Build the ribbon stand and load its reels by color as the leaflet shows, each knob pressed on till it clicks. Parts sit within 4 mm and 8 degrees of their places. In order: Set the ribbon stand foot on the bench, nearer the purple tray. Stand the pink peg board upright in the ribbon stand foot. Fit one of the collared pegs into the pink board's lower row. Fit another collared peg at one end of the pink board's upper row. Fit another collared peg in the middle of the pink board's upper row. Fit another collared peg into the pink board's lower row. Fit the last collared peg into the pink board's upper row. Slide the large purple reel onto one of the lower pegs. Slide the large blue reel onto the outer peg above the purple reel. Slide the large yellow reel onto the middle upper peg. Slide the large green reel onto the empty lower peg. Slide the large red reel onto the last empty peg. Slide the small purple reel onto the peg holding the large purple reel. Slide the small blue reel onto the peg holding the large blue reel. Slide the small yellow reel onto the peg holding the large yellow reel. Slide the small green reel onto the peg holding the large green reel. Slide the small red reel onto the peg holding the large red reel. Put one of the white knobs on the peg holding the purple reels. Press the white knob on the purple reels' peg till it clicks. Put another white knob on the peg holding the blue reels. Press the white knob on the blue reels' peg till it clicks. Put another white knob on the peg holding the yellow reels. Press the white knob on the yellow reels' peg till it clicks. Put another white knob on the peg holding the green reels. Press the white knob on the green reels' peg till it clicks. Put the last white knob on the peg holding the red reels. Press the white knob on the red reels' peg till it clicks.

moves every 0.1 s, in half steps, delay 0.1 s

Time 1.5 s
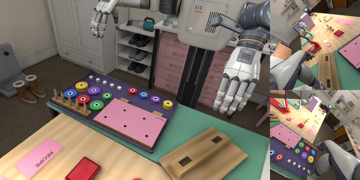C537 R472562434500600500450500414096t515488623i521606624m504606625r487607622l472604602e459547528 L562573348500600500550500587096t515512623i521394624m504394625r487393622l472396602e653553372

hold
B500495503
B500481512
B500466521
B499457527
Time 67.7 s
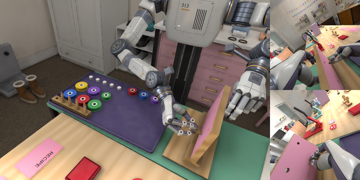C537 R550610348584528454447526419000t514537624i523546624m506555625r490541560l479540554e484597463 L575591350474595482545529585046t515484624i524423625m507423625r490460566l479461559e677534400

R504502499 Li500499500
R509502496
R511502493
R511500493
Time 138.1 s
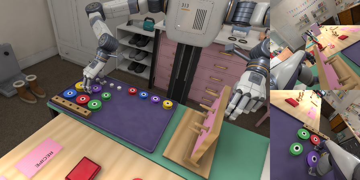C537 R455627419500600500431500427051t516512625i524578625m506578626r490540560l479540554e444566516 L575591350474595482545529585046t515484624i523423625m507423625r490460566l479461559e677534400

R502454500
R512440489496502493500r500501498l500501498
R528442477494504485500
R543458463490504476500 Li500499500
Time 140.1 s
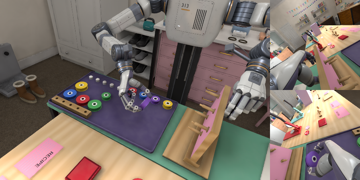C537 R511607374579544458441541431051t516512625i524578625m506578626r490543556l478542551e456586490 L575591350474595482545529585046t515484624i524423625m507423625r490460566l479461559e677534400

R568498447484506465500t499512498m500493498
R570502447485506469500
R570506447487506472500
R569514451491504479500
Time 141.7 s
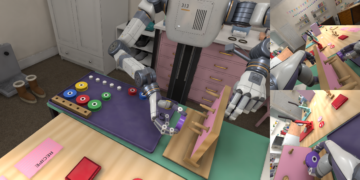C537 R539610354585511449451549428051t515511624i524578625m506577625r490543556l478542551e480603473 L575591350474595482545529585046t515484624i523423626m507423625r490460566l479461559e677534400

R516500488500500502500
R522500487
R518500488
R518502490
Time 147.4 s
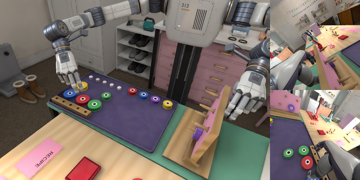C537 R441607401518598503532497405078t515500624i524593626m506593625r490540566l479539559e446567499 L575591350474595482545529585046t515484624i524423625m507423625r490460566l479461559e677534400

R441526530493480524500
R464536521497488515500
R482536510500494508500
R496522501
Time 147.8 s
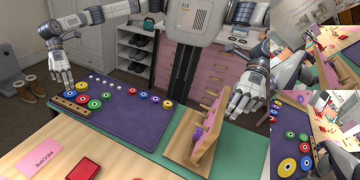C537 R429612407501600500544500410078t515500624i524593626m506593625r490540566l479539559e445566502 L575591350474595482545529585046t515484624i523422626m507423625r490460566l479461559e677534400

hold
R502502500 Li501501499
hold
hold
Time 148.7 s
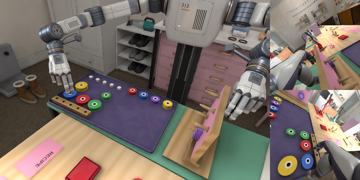C537 R428614407500600500542500409078t515500624i524593626m506593625r490540566l479539559e445567503 L575591350474595482545529585046t515484624i524423625m507423625r490460566l479461559e677534400

R500498502498536499500
R500496500498540500500
R500496500500540500500 Li500499501
R500496500500540500500
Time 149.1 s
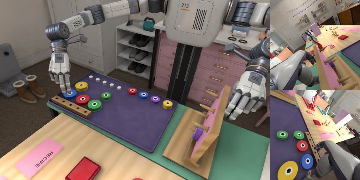C537 R428614407500600500518500402078t515500624i524593626m506593625r490540566l479539559e444566508 L575591350474595482545529585046t515484624i524423625m507423625r490460566l479461559e677534400

R500498502500540500500
R500498502500540500500
R502498500500540500500e497486513
R500496500500540500500
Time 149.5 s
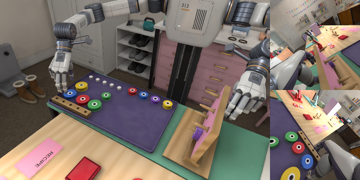C537 R428613408500600500489500401078t515500624i524593626m506593625r490540566l479539559e443565512 L575591350474595482545529585046t515484624i524422626m507423625r490460566l479461559e677534400

R500496500500540500500
R502498500500540500500
R502498500500540500500 Li501501499
R500498500500540500500
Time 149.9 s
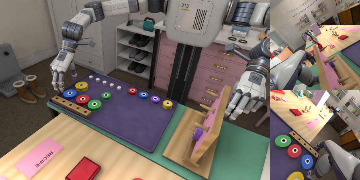C537 R429613408500600500461500408078t515500624i524593626m506593625r490540566l479539559e443563513 L575591350474595482545529585046t515484624i524422626m507423625r490460566l479461559e677534400

R500500500500540500500
R502500500500540500500
R500500502500540500500
R500502502500540500500
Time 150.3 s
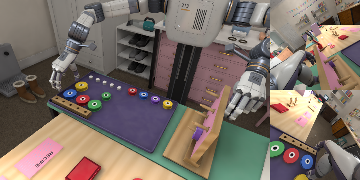C537 R429612408500600500436500423078t515500624i524593626m506593625r490540566l479539559e443564511 L575591350474595482545529585046t515484624i524423625m507423625r490460566l479461559e677534400

R500504500500538500500 Li499500500
R500504500500540500500 Li499499500
R502504500500540500500
R500504500502540500500
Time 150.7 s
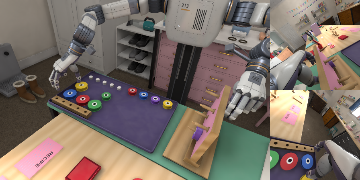C537 R429613408500600499417500444078t515500624i524593626m506593625r490540566l479539559e444566507 L575591350474595482545529585046t515484624i523423625m507423625r490460566l479461559e677534400

R500504500502540500500
R500504500500538502500
R502506500500534502500 Li501500501
R502506500500526500500e505498476
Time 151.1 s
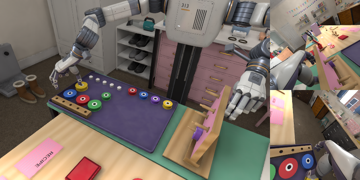C537 R429614408500600500405499469078t515500624i524593626m506593625r490540566l479539559e446569500 L575591350474595482545529585046t515484624i523423625m507423625r490460566l479461559e677534400

R500504500500518500500
hold
hold
hold
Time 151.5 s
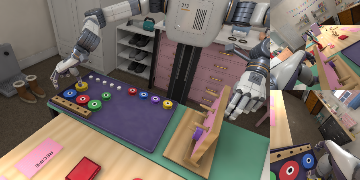C537 R429615408500600500402499480078t515500624i524593626m506593625r490540566l479539559e447569497 L575591350474595482545529585046t515484624i524422626m507423625r490460566l479461559e677534400

hold
hold
Li500501499
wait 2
R500516500t500505500i500495500m500495500
R498530499
R500536498501500498500t500505500m500495500 Li500499500
R500534498t500501500i499500500m500499500
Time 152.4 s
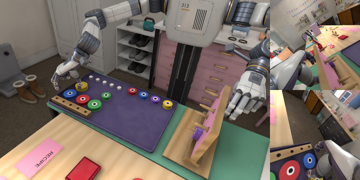C537 R429618408500600500402500480070t515504624i524589625m506589625r490540566l479539559e447570497 L575591350474595482545529585046t515484624i524423625m507423625r490460566l479461559e677534400

R500530498t500505500i500498500m500497500r500500499l500500499
R500528500t500503500m500498500r500501500l500499500
R500524500t500504500m500498500r500500499
R500522500t500499500i500501500r500500501l500500501
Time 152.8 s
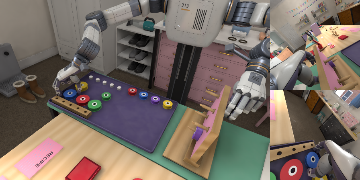C537 R429625407501600500402501480064t515508624i524587625m506586625r490540566l479539559e448572496 L575591350474595482545529585046t515484624i524423625m507423625r490460566l479461559e677534400

Rt500499500i500499500
Rt500499500 Li500499501
hold
Rr500500499
Rt500505500i500495500m500495500
Li500501500
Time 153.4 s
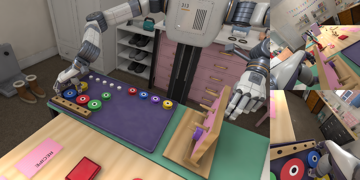C537 R429627407500600500402501480064t515507624i524586625m506586625r490540566l479539560e448573496 L575591350474595482545529585047t515484624i524422626m507423625r490460566l479461559e677534400

Ri500495500m500495500
Rt500504500i500495500m500495500
Rt500504500i500495500m500495500
Rt500499500i500495500m500500499 Li500501499
Rt500502500i500499500m500499500
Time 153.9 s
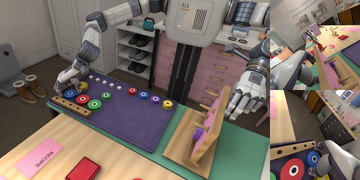C537 R429627407500600500402501480053t515511625i524579626m506580626r490540566l479539560e448573496 L575591350474595482545529585046t515484624i523423626m507423625r490460566l479461559e677534400

Rt500508499i500498499m500497499r500500499l500500498
Rt501513499i499497499m500494499r500500497
Rt501513499i499495500l501500497
Rt501512499i499494500m500493499r500500497 Li501499500
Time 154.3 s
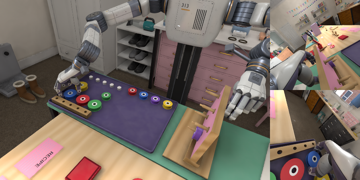C537 R429627407500600500402501480052t515512624i524579625m506580625r490540564l478539558e448573496 L575591350474595482545529585046t515484624i523424625m507423625r490460566l479461559e677534400

Ri500493500r500500497l501501497
Rr500500497
Rr500500497l500500498
R500498500i499494499r500500497l500500498
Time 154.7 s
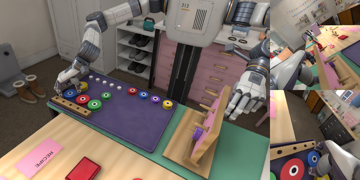C537 R429627407500600500402500480051t515512624i524578626m506579625r490540561l479540555e448573496 L575591350474595482545529585046t515484624i524423625m507423625r490460566l479461559e677534400

R500478500
R502454500t501512499r500501498l500501498 Li500500501
R515436492495500495500
R533434482491498488500
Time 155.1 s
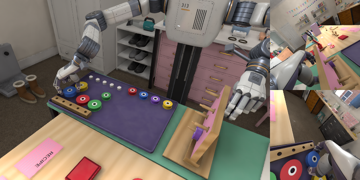C537 R429621407501600500402501480051t515512624i524578625m506579625r491540558l479540553e448572496 L575591350474595482545529585046t515484624i524423625m507423625r490460566l479461559e677534400

R556446466483496481500r499501499l500501498
R575462454478494474500e503498487
R585476449477492471500e505504486
R583476450476492469500r500501499e507508486
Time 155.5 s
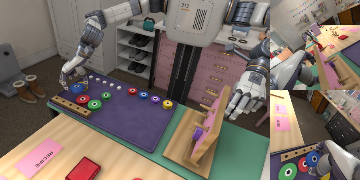C537 R442610399516598487404512476051t515512624i524578625m506579625r490541557l478542551e448570495 L575591350474595482545529585046t515484624i524423626m507423625r490460566l479461559e677534400

R585478449474492469500
R585478449474494469500 Li500500499
R585478449474494469500
R585478449474492469500
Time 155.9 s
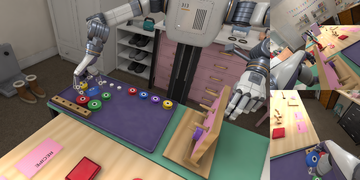C537 R461605388537588472410528468051t515512624i524578625m506579625r490542556l478542551e450573491 L575591350474595482545529585046t515484624i524423625m507423625r490460566l479461559e677534400

R585478449475492471500
R584478448474494469500e518524479
R584478448474494469500e519524477
R584480448473494471500e523528476
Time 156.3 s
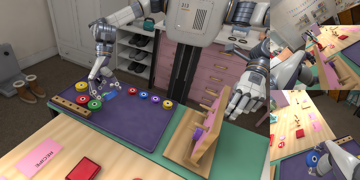C537 R479600377557572460419540457051t515512624i524578625m506579625r490542556l478542551e453578486 L575591350474595482545529585046t515484624i524423625m507423625r490460566l479461559e677534400

R587480449472492469500
R587480449474492469500
R584480448474494469500
R588480447474494469500
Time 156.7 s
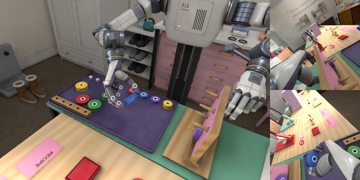C537 R498595366572550452431547445051t515512624i524578625m506579625r490542556l478542551e459584481 L575591350474595482545529585046t515484624i524423625m507423625r490460566l479461559e677534400

R586482447475494471500
R586482447475494471500e549532464 Li500499501
R586488447477494472500e551528463
R586492447478494476500
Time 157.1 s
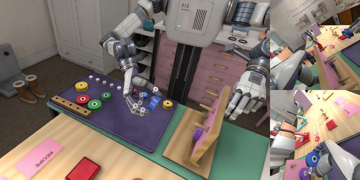C537 R516590355582524449444549433051t515512624i524578625m506579625r490542556l478542551e469592474 L575591350474595482545529585046t515484624i524422625m507423625r490460566l479461559e677534400

R579504453486496483500
R569514459492498492500 Li500501500
R552518469497500497500
R538514479
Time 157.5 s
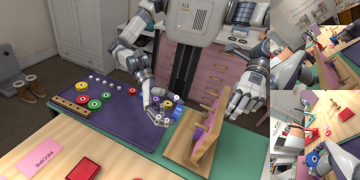C537 R532591345586511450451548427051t515512624i524578625m506579625r490542556l478542551e481596465 L575591350474595482545529585046t515484624i524422626m507423625r490460566l479461559e677534400

R518508490
hold
R500500500 Li500501499
hold
hold
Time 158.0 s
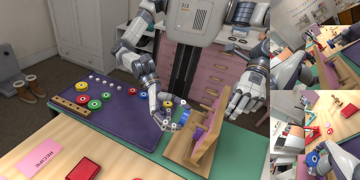C537 R536592343586511449451549428051t515512624i524578625m506579625r490542556l478542551e485597463 L575591350474595482545529585046t515484624i523423625m507423625r490460566l479461559e677534400

hold
Li500499500
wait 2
R506500492
R513498487498500500500
R519500485
R518502488
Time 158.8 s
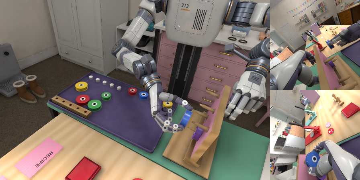C537 R537592342586510449451548427051t515512624i524578625m506579625r490542556l478542551e486597461 L575591350474595482545529585046t515484624i523423625m507423625r490460566l479461559e677534400

R518502490 Li501499500
R516502490 Li501499501
R520502489
R524502486
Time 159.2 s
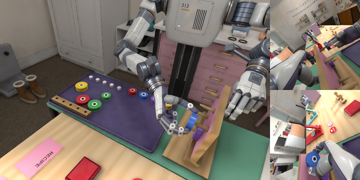C537 R541592339586510449451548427051t515512624i524578625m506579625r490542556l478542551e489597459 L575591350474595482545529585046t515484624i524422625m507423625r490460566l479461559e677534400

R527504483t500512499r500501500e517492484
R527502483
R524502486 Li500501500
R522502489
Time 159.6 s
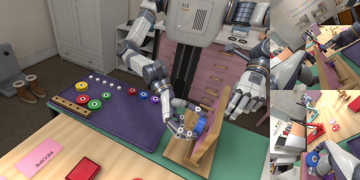C537 R546593336586510449451548427051t515512624i524578625m506579625r490543556l478542551e493595456 L575591350474595482545529585046t515484624i524422626m507423625r490460566l479461559e677534400

R513502493
R505500497
R502500500 Li500500499
hold
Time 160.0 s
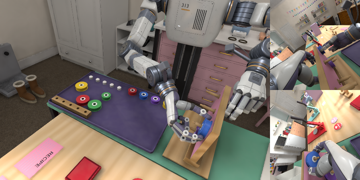C537 R549593335586510449451548427051t515512624i524578625m506579625r490543556l478542551e495595454 L575591350474595482545529585046t515484624i524423626m507423625r490460566l479461559e677534400

Rt500509499i500496500m500495499
Rt500503500i500499500m500498500 Li501500500
Rt500499500i500501500m500501500
R500500500t500497500i500503500m500503500
Rt500495500i500505500m500505500
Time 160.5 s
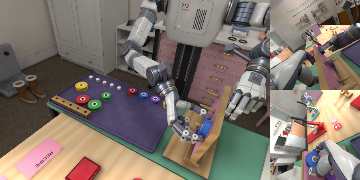C537 R549593335586510449451548427053t515511624i524579626m506580625r490543556l478542551e496595454 L575591350474595482545529585046t515484624i524423625m507423625r490460566l479461559e677534400

Rt500487500i500515500m500515500r500499502l500499504
Rt500490500i500512500m500512500r500498506l500499503 Li500499500
Rt500494500m500508500r500499504l501498506
R497498503r500499503l500499503
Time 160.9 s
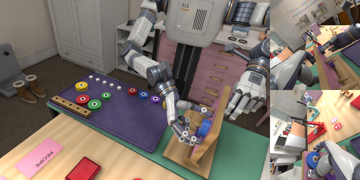C537 R549593335586510449451548427076t515501625i524592626m506592626r490542558l478541553e496595454 L575591350474595482545529585046t515484624i524423625m507423625r490460566l479461559e677534400

R482494510r500500502
R462488521l500500502
R444484534500500502500r500500502
R434484542501498506500r500500502
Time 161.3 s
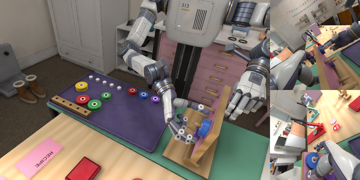C537 R546592337586510449451548427078t514500624i524593626m506594626r490541562l478540557e493596456 L575591350474595482545529585046t515484624i524423625m507423625r490460566l479461559e677534400

R426492552506496515500r500500502l500500502e429488541
R421498559509496522500r500500502e422478545
R418504564513494528500l501500501 Li500500501
R419508566513494530500r500499501
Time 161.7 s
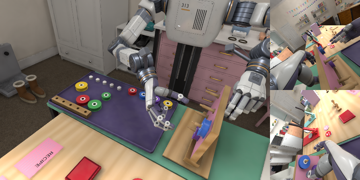C537 R530591347585520451447546428078t514500624i524593626m506594626r490541565l478539559e479594465 L575591350474595482545529585046t515484624i524423625m507423625r490460566l479461559e677534400

R417510567514494532500r500499501
R419510566514494532500
R421510566514492532500
R419510566514492534500e444462552
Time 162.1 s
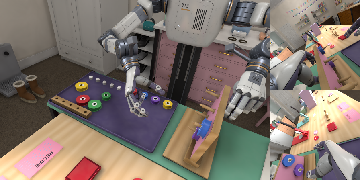C537 R514593361579543457441540430078t514500624i524593626m506594626r490540566l479540559e466589475 L575591350474595482545529585046t515484624i524422626m507423625r490460566l479461559e677534400

R421510566514494532500e450460551
R419512566514494534500 Li500501499
R419512566514494532500
R421512566514494532500
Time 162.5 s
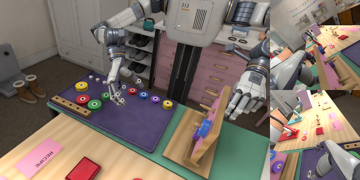C537 R496596375568564465435532431078t514500624i524593626m506594626r490540566l479540559e455581486 L575591350474595482545529585046t515484624i524423626m507423625r490460566l479461559e677534400

R421512566514494532500
R423512565514494532500
R423512565514494532500 Li500499500
R423512565514494534500
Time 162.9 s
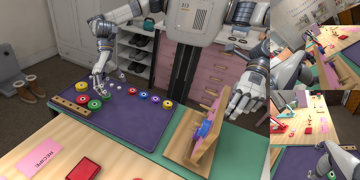C537 R479600389553581474431523431078t514500624i524593626m506594626r490540566l479540559e449575497 L575591350474595482545529585046t515484624i524424625m507423625r490460566l479461559e677534400

R421512566514494534500e480466554
R421512566514494532500e482466555
R421512566514496532500e487472552
R423514565515496531500e490474554
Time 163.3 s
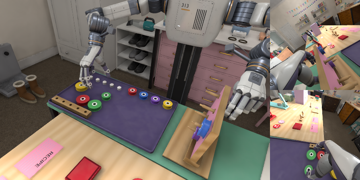C537 R462602403533593484430513430078t514500624i524593626m506594626r490540566l479540559e445569509 L575591350474595482545529585046t515484624i523423625m507423625r490460566l479461559e677534400

R423514565514494532500
R424516563514494532500 Li501499500
R433528557513496528500
R445540548509496522500
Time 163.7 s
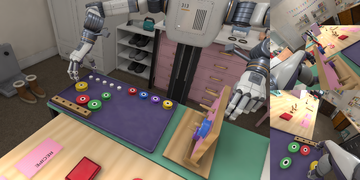C537 R445606417511599494431504428078t514500624i524593626m506594626r490540566l479540559e443564520 L575591350474595482545529585046t515484624i524423625m507423625r490460566l479461559e677534400

R468542528505498513500
R484536512504500507500
R496522501
R500508500500500500500 Li500500501
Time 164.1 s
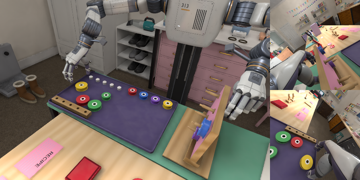C537 R437614424500600500432500427078t514500624i524593626m506594626r490540566l479540559e443563525 L575591350474595482545529585046t515484624i524422625m507423625r490460566l479461559e677534400

hold
hold
Li500501500
hold
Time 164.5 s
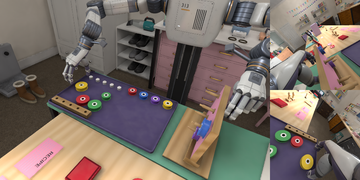C537 R437615424500600500431500427078t514500624i524593626m506594626r490540566l479540559e443563525 L575591350474595482545529585046t515484624i524422626m507423625r490460566l479461559e677534400

hold
R502516500t501504500i500496500m500495500
R504530499
R502538500t500504500i500496500
R502534500t500504500i500496500m500496500 Li500501499
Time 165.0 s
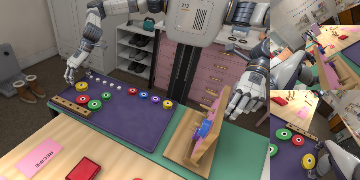C537 R437619424500600500432500427071t515503624i524590626m506589626r490540566l479540559e444565525 L575591350474595482545529585046t515484624i524423626m507423625r490460566l479461559e677534400

R500530502i500499500m500498500
R500526502t500507500i500497500m500496499r500501498l500500499
R500524500t500501500i500499500m500499500r499500500l500499500
R500520500t500505500i500496500m500496500r500500499l500500499
